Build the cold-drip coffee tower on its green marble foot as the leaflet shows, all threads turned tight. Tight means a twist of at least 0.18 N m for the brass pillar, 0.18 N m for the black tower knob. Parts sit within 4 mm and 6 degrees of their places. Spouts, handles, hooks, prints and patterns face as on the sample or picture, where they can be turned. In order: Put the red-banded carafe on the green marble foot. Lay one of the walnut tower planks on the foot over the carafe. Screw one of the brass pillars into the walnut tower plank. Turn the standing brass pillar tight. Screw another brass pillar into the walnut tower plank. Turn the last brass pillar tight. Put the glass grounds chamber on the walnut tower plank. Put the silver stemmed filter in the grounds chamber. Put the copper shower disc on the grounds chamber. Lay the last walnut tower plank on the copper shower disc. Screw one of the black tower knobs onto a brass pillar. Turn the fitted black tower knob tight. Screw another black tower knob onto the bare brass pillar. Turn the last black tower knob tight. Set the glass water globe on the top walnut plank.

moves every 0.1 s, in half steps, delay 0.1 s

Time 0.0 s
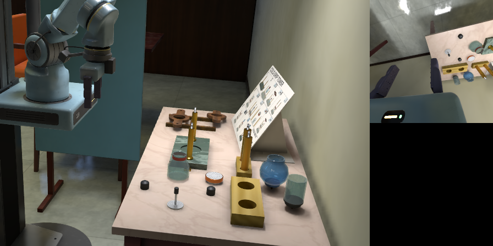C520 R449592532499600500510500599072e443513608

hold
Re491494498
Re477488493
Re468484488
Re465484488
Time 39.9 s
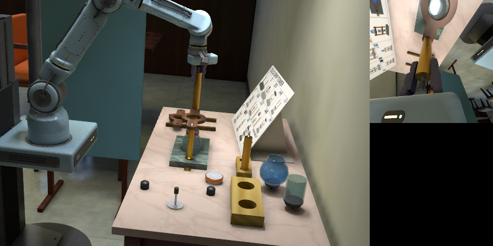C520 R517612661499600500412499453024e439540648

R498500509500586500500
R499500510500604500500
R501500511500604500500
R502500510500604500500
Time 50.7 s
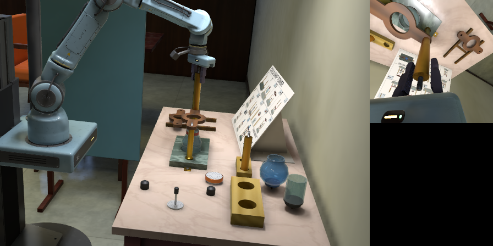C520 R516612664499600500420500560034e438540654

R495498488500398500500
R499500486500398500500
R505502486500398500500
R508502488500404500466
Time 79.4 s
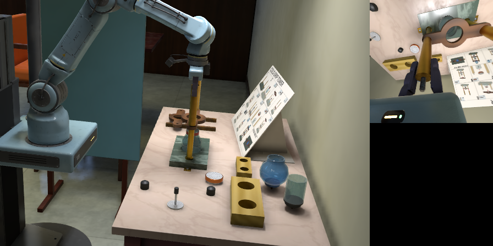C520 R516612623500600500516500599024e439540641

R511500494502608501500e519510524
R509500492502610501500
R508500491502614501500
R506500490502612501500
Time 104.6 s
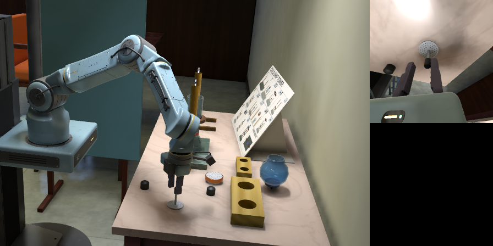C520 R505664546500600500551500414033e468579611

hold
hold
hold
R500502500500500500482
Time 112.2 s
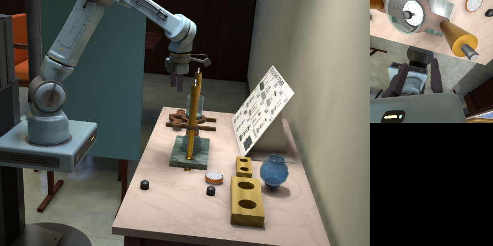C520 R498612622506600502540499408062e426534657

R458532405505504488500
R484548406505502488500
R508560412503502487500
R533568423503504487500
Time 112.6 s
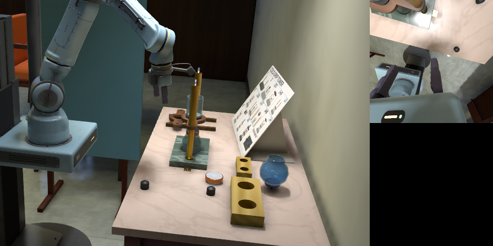C520 R491618604514599505538500407072e428534650

R552574434505504488500
R569576446505502488500
R577574458506502487500
R581570468505502486500
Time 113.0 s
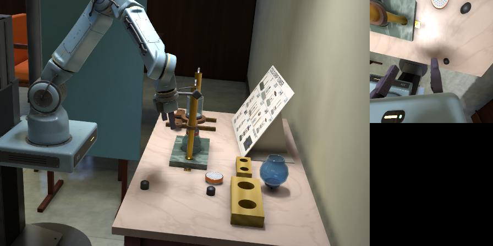C520 R501634589523597508536499407072e444544641

R588570473503502487500
R594570481505502488500
R593568485505502488500
R584560492
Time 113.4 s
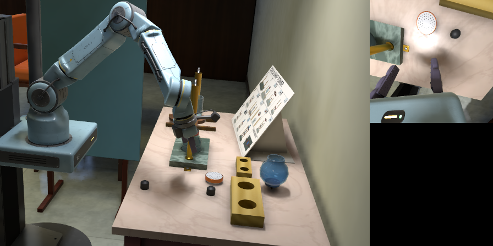C520 R519649583532594511534500406072e459558631

R575554496501500496500
R551542502
R526530504
R513518506
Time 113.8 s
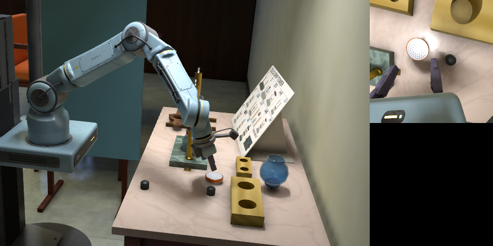C520 R534661581535593512533500406072e469571627

R509512505
R505506504
R503504503
hold
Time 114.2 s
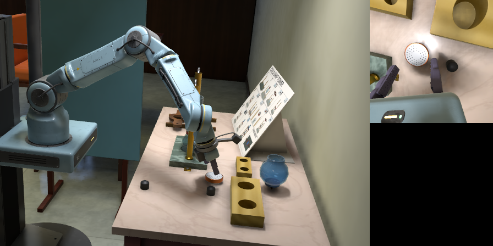C520 R536664581535593512533499406072e471574627

R500502500
hold
hold
hold
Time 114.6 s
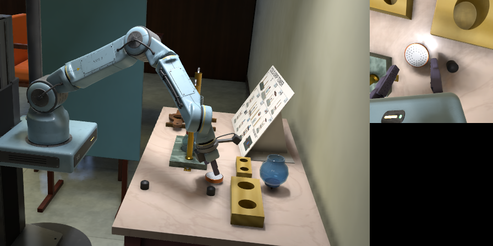C520 R536664581535593512533499406072e471574627

R503508503
R506518502
R509528505
R509532508
R508528509
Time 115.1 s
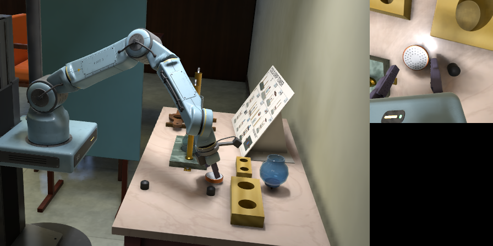C520 R537669582535593512533499406072e473577627

R505520510
R502508507
R500502503502500501500
hold
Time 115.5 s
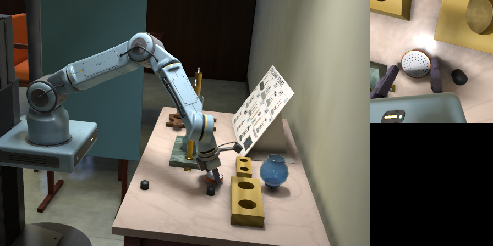C520 R538672584535593512533499406072e474579627

R498500499500500500492
R500502500
hold
hold
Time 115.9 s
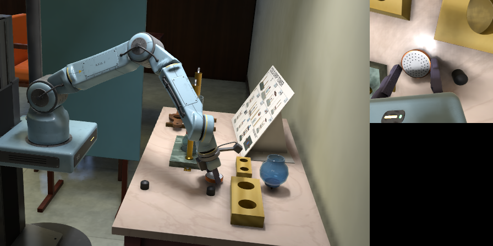C520 R538673584535593512533500406064e474579627

R500500500500500500484
hold
hold
hold
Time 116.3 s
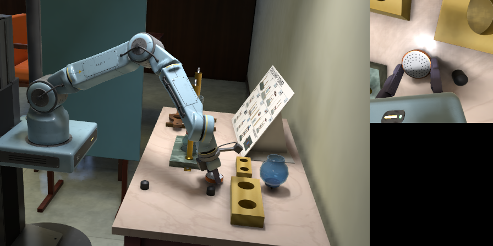C520 R538673584535593512533500406057e474579627

hold
hold
hold
hold
R500486500
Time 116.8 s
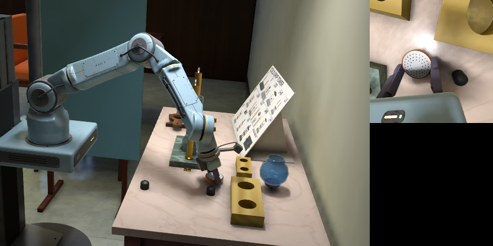C520 R538673584535593512533500406056e474579627

R500470500
R500444503500502500500
R502422504500504500500
R502402507500508500500
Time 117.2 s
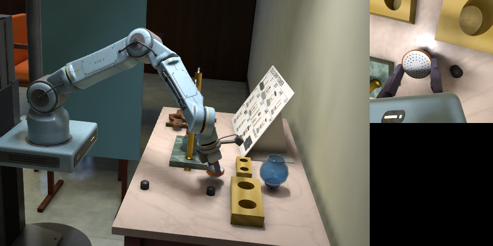C520 R538664584535593512532500405056e472575628

R502392513499512502500
R504390520500514503500
R506392527502514501500
R505394537500516500500
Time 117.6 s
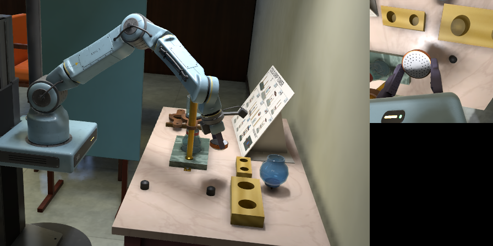C520 R539641587535593509524500403056e467565635

R503396545500516500500
R501404557500516500500
R496410565500516500500
R488422577500516500500
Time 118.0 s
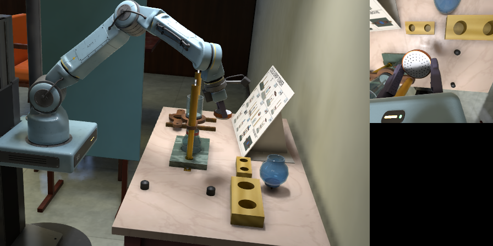C520 R539617600536593504510500401056e458554648

R479434582500516500500
R465448589500516500500e444462576
R452462594500516500500e433460577
R438480589500516500500
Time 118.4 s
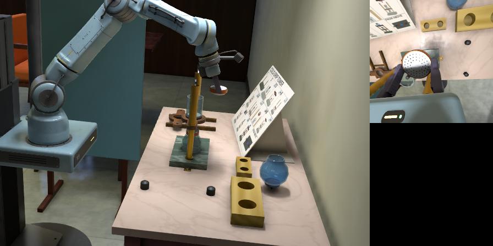C520 R532605619537593499498500400056e446546664

R429498578500514500500
R433518561500508500500
R443534543500504500500
R470536519
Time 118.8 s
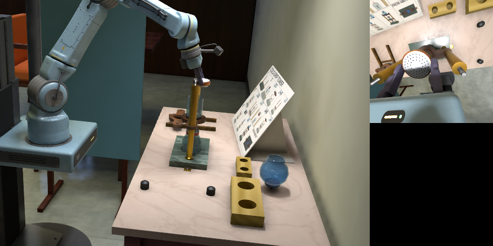C520 R520607632538593496491500400056e432540671

R489532506
R499524502
R500516500
R502508501
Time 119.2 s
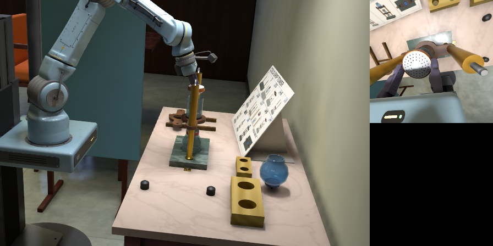C520 R517613634537593496491500400056e430539673

R501506498
hold
R500502500
hold
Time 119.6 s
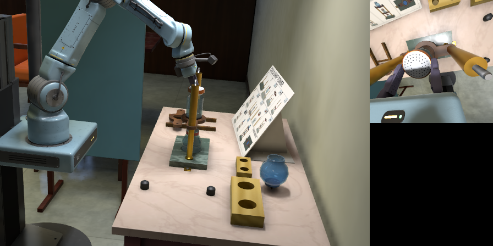C520 R517614634537593496491500400056e431539673

hold
hold
R498506499
R498512499
R498516499
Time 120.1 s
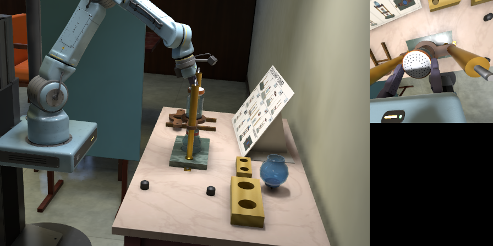C520 R517615634537593496491500400056e431539673

R500514500
R500512500
R500512500
R500508500
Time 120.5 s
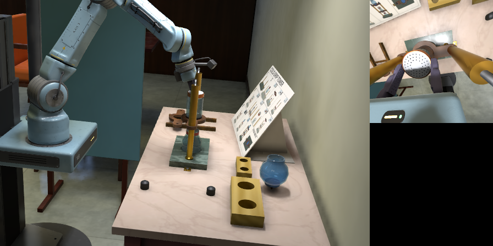C520 R517618633537593496491500400056e432540673

hold
hold
R500500500498500499511
hold
hold
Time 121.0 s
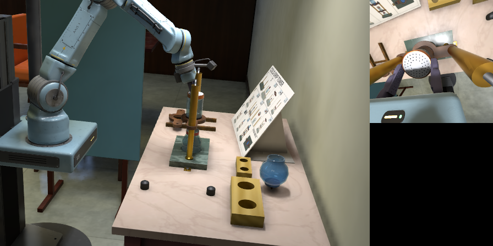C520 R517619633538593496491499400058e432540673

hold
hold
R500498497
R500494494
R500484494
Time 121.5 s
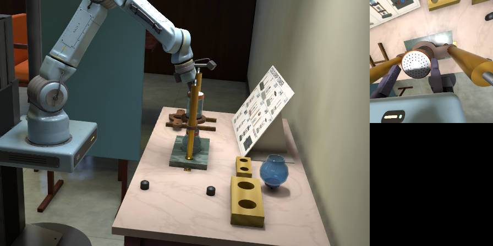C520 R517619633538592496491499400067e432540673

R497474500
R489470509
R479470518500500503465
R459476538499496504500
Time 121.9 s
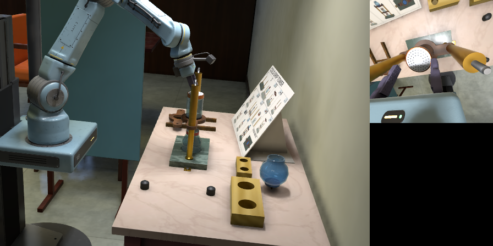C520 R515613634538592496491499400067e429538673

R440482559498492506500
R431494578495484509500
R437506591494480513500
R447518597492478515500
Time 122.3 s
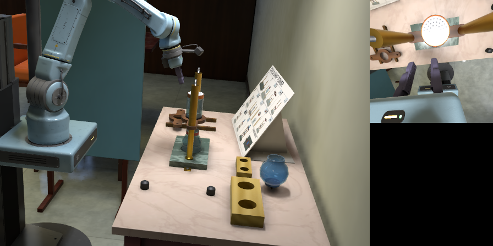C520 R503610648533594497500496400032e416534675

R456528602494476516500
R471540603494476516500
R484548600495476514500
R497556598497474516500
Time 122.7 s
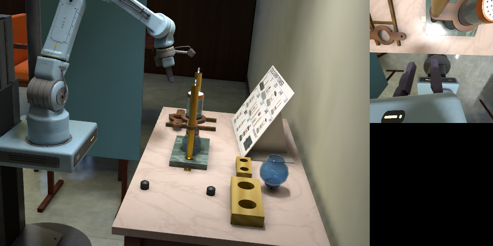C520 R495619672522598497520492402032e410535684

R506560593498474514500
R517566590498476514500
R525568583498476514500
R535572578500474516500
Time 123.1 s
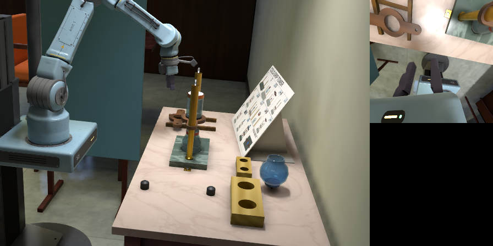C520 R498630689513599498537494407032e417541693

R539572574501476514500
R544574568501478511500
R547574562502480510500
R546570551502486507500
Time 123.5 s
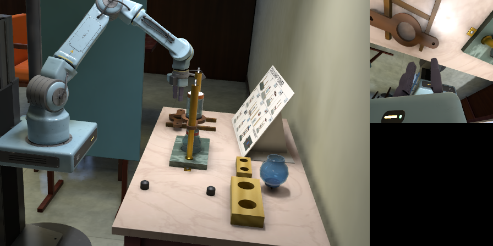C520 R508648706502600499554499416032e435558706

R539560540502492504500
R524546524
R510530506
R503518500
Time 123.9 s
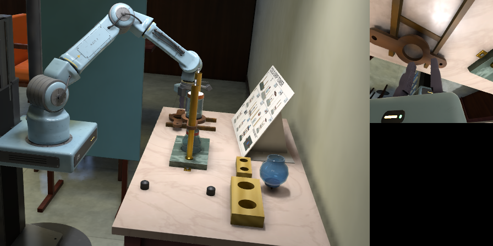C520 R513658712499600500557500418032e442567709

R501514498
R500508500
R500504500
hold
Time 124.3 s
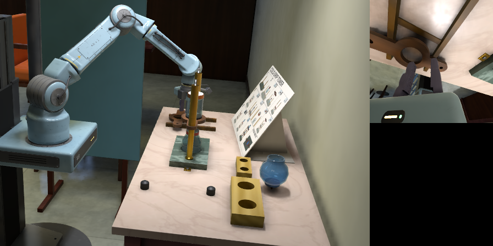C520 R514661712500600500557500418032e443569710

hold
hold
R500510500
R500522500
R500536500497500500500
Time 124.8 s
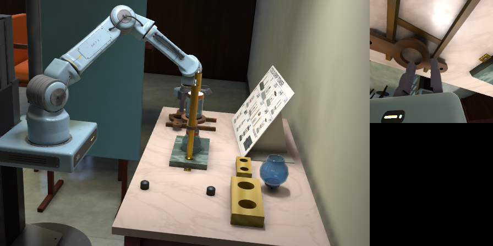C520 R514663712500600500557500418032e444570710

R499540502
R496536505
R496522505
R496510505
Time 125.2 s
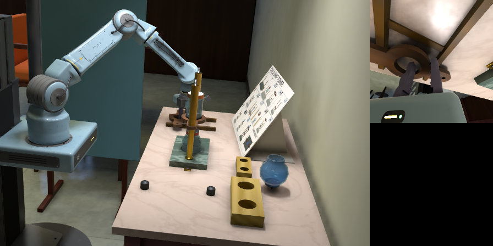C520 R513670712500600499557499418032e445573712

hold
R500500500
R500500500500500500489
hold
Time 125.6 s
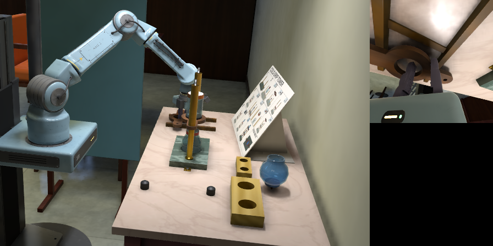C520 R513671713500600499557499418032e445574712

R500500500
hold
R500502500500500500486
hold
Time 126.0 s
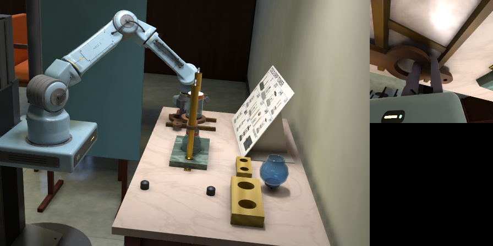C520 R513671713500600499557499418018e445574712

R500500500
hold
hold
hold
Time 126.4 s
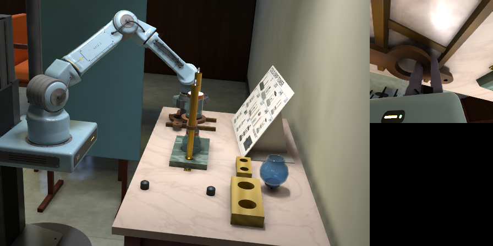C520 R513671713500600499557499418016e445574712

R500488500
R500472500
R498446493
R495428485
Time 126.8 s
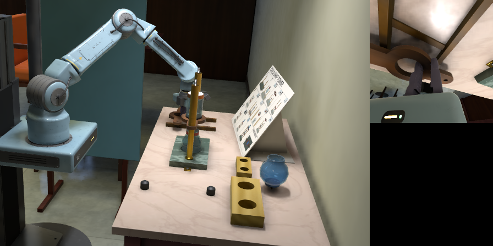C520 R513667713500600499557499418016e444572712

R491410471
R487402460
R487400451
R489402448
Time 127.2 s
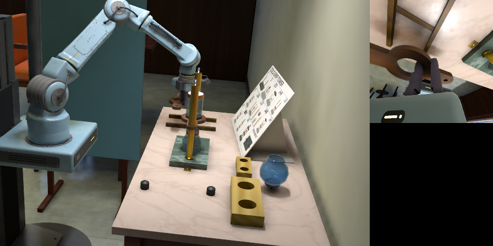C520 R510647705500600499557499418016e438561706

R492404442
R492404437
R494408434
R497410431
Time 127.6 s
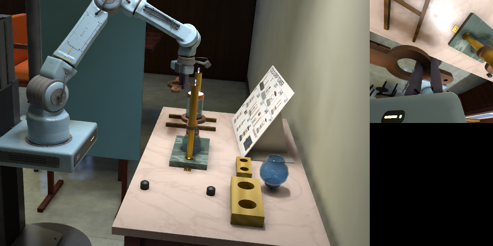C520 R508626693500600499557500418016e432549695

R499414428
R502414425
R506420423500500500500
R509422417
